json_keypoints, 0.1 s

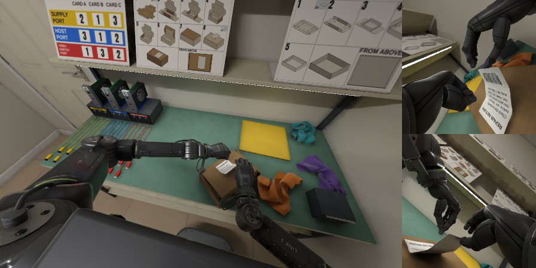R 422 -71 172, 76 11 -64, 64 8 77, 15, tips 12 26 105, 17 53 105, 4 53 106, -10 53 102, -23 55 92. L 470 -25 133, 21 -40 -89, -43 78 -45, 0, tips 11 -41 102, 18 -39 104, 4 -41 105, -11 -42 102, -23 -44 92. Base. Head 13 50. Camera 128 17 696, 63 15 -77, 23 -97 0
{"right": {"points": [330.5, -83.8, 249.1, 410.4, -72.7, 158.6, 432.7, -69.7, 185.4], "thumb": [12.0, 25.6, 104.8], "index": [17.5, 53.3, 105.2], "middle": [3.6, 53.0, 105.6], "ring": [-10.1, 53.1, 102.3], "little": [-23.3, 55.2, 92.1]}, "left": {"points": [444.2, 23.3, 239.5, 465.5, -16.8, 128.0, 474.0, -32.5, 137.1], "thumb": [11.0, -41.2, 101.8], "index": [17.6, -38.9, 104.4], "middle": [3.6, -41.1, 104.7], "ring": [-10.7, -42.3, 101.7], "little": [-23.2, -43.8, 92.2]}, "base": [0.0, 0.0, 0.000], "head": [0.231, 0.871]}

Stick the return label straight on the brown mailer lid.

{"right": {"points": [330.3, -83.4, 249.1, 410.5, -72.2, 158.8, 432.4, -69.3, 185.2], "thumb": [12.2, 25.6, 104.9], "index": [17.4, 53.1, 105.8], "middle": [3.7, 53.8, 104.8], "ring": [-10.1, 53.0, 102.4], "little": [-23.4, 55.3, 92.1]}, "left": {"points": [431.4, 22.4, 214.2, 453.7, -19.0, 103.4, 462.0, -34.7, 112.7], "thumb": [18.1, -72.2, 79.8], "index": [15.7, -20.7, 93.3], "middle": [4.3, -31.0, 98.6], "ring": [-10.7, -42.2, 101.7]}, "base": [-0.2, 0.0, 0.000], "head": [0.230, 0.870]}
